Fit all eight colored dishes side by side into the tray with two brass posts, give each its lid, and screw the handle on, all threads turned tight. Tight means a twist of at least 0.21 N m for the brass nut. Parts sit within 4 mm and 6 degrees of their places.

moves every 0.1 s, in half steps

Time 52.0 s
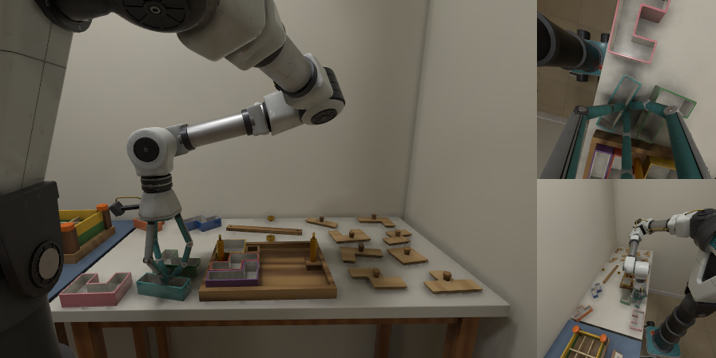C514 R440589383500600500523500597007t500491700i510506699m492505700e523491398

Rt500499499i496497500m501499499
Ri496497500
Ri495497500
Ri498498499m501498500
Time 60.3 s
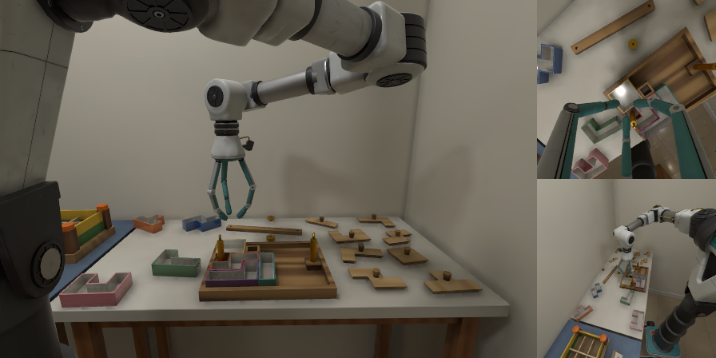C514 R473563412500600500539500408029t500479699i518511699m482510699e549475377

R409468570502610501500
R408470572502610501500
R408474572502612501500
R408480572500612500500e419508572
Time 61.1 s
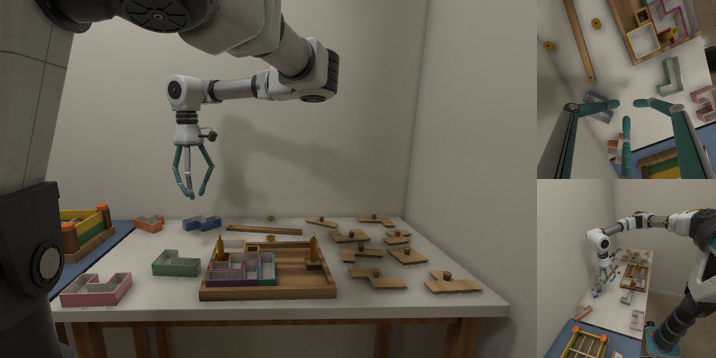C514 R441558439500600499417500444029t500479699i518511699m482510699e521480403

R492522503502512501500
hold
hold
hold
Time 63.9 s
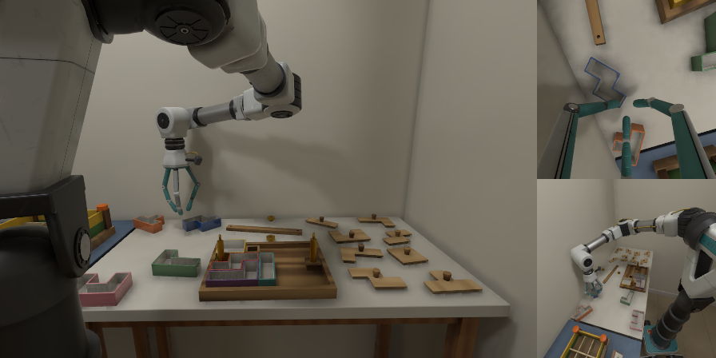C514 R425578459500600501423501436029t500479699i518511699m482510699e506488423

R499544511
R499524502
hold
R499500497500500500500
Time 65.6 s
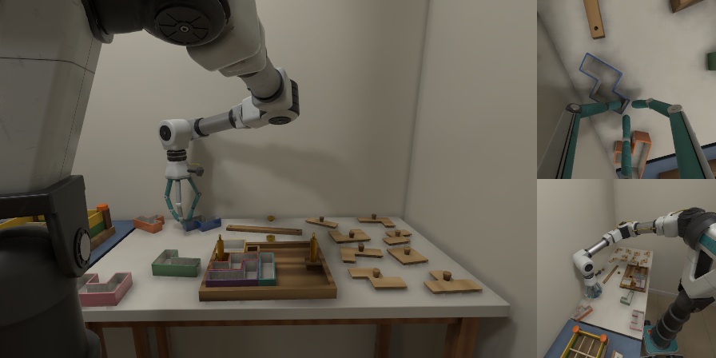C514 R425586460500600502424501436023t500482699i515509699m484509699e504493422

R498514499t500504500i496498500m503499500
R499506497t500504500i496498500m503499500
Rt500504500i496497500m503498500
Rt500504500i496497500m503498500
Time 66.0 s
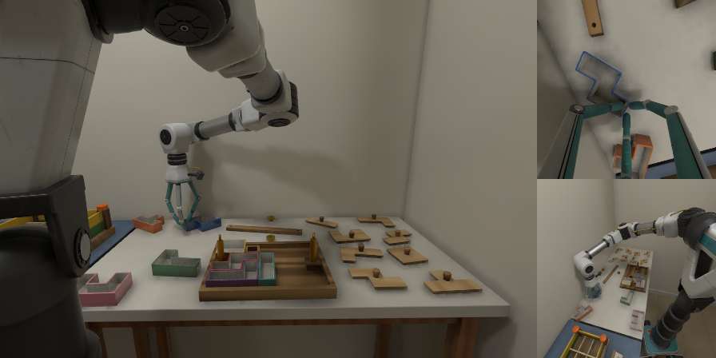C514 R425589460500600502424501436013t500487699i510506699m488507699e503494422

Rt500504500i496497500m503498500
Rt500504500i496497500m503498500
Rt500499501i496497500m503498501
Rt500499500i495497500m503498501
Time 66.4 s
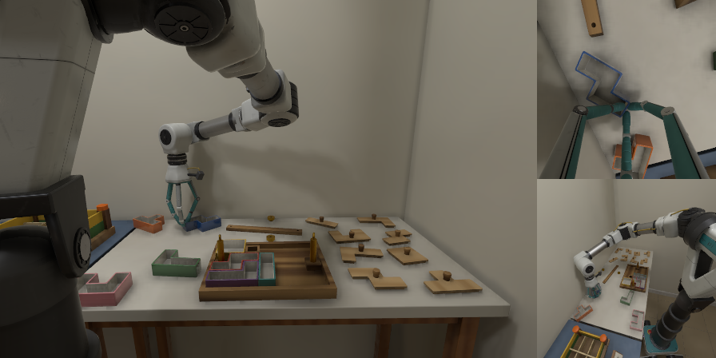C514 R425589460500600502424501436006t500490700i507504700m491505699e503494422

Rm504498500
Rm505497499
Rt500507498i491494496m508496497
R499494497t500519493i477486488m522488489
R502476497500498500500t500529487i464479478m534481480
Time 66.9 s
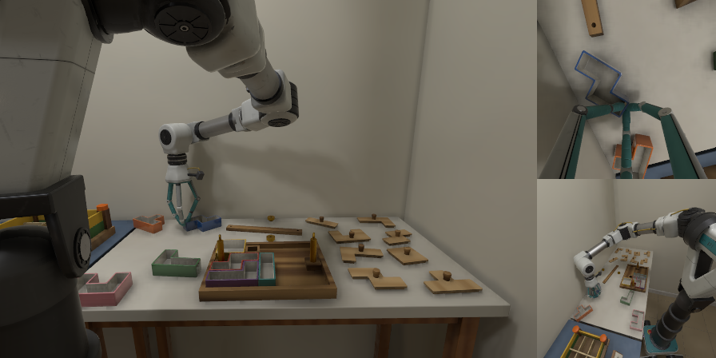C514 R425589460500600502424501436000t500491699i503502700m495503699e503494422

R510458490500490500500t500531485i462478475m537479477
R541444473500464500500i462477475
R576442451501438498500
R603446436499416497500
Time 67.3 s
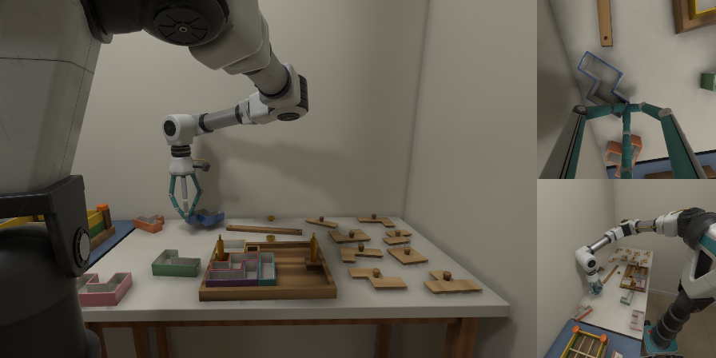C514 R432581456500600502437502422000t500492698i502503700m496503699e512489420

R612454428499408497500e616452446
R615462427497404498500e614452436
R616468425497402498500
R617472424497400498500
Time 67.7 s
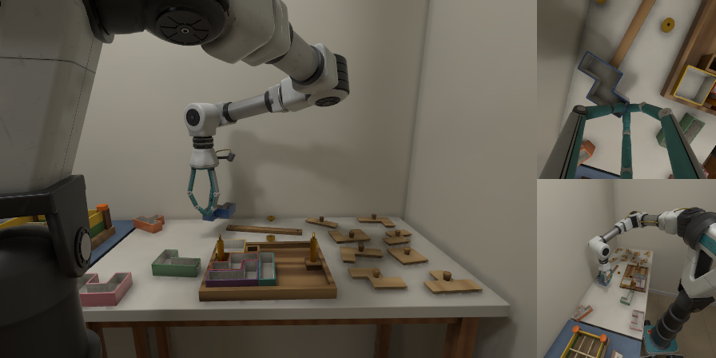C514 R453574443499600501491501400000t500492698i502503700m496503699e533481409

R618474426499400497500
R619476425499400497500
R619480425498400499500
R619486425498398499500
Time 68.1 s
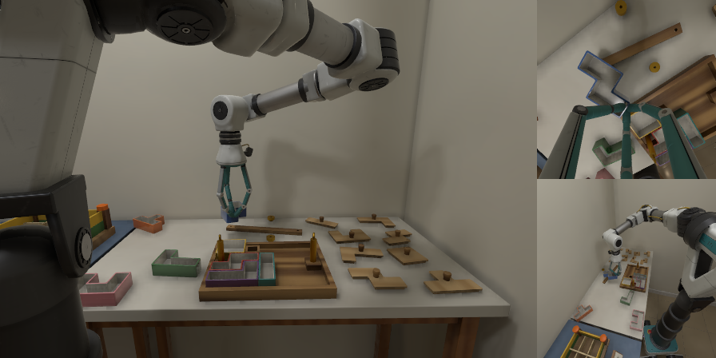C514 R472570432500600501544501410000t500492698i502503700m496503699e551473391

R621492424498398499500
R621498424498398499500
R619502425497400501500
R611512430497404501500e541454379
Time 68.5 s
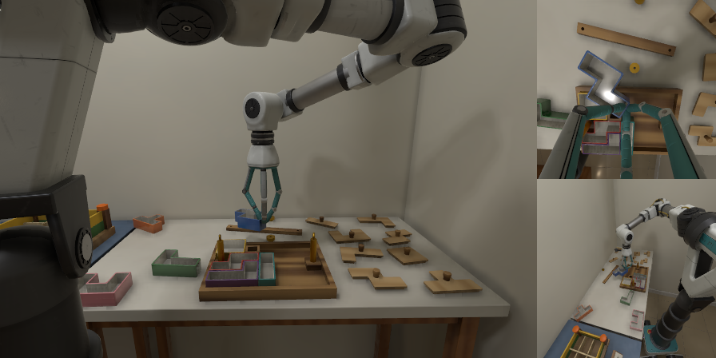C514 R497570417500600499592500461000t500492698i502503700m496503699e563465368

R597520438499416502500e527464396
R566526457500442500500
R533528478500468500500
R509520492
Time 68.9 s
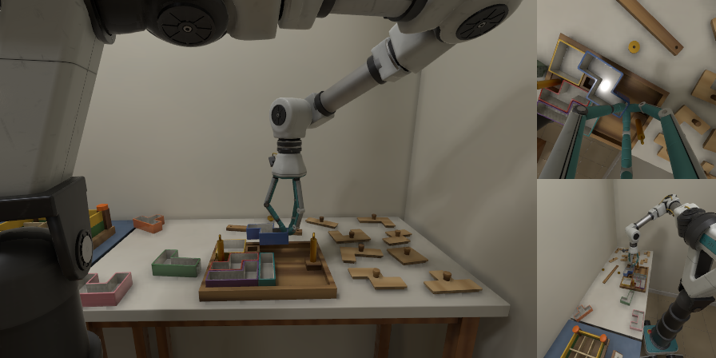C514 R510574408500600499600500498000t500492698i502503700m496503699e567460355

hold
hold
hold
hold
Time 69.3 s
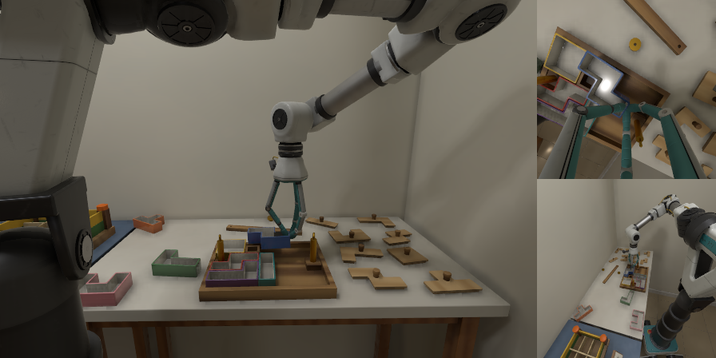C514 R511576408500600498600500502000t500492698i502503700m496503699e567460355

hold
R497498498
R496498500
hold
hold
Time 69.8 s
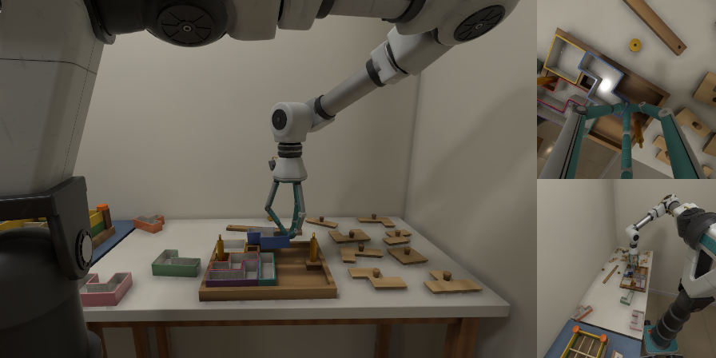C514 R511576408500600498600500501000t500492698i502503700m496503699e567460355

hold
hold
R498500496502498504500
R498502495508496507500
R499504493511494509500
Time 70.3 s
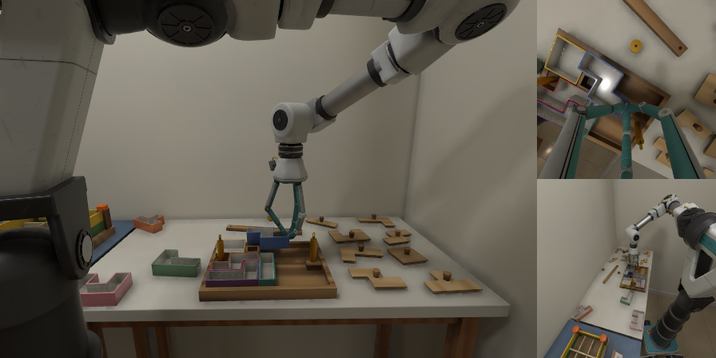C514 R511577408499600500600501503000t500492698i502503700m496503699e567460354

R499502493511494509500
R498502495509496508500
R499502497
R498504499
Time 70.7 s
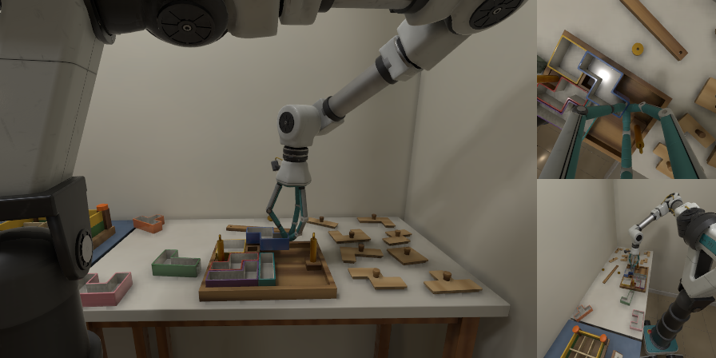C514 R511578408494600505600505505000t500492698i502503700m496503699e567458350

R497506498
R497510498
R497510498
R498510496
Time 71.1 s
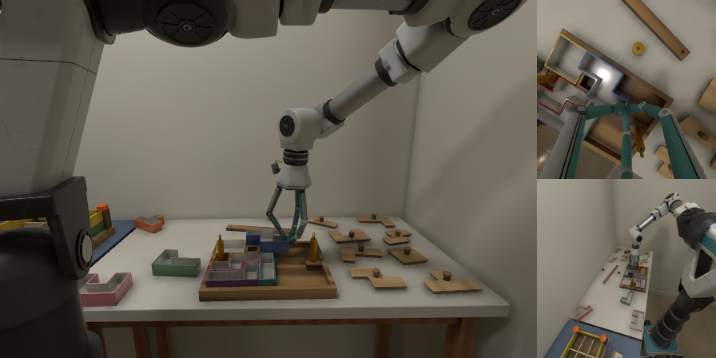C514 R511580408494600506600506505000t500492698i502503700m496503699e567458351

R498510495
R498510495
R498510496
R497510498
